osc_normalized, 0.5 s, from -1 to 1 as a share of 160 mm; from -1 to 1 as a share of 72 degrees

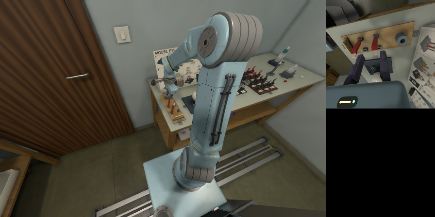R 480 -49 129, 0 3 -100, 100 2 0, 38. Base. Camera 12 158 602, 59 -22 -78, -35 -94 0

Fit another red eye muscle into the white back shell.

[0.009, 0.028, -0.016, 0.005, 0.000, -0.022, -0.06, 0.000, 0.000, 0.000]
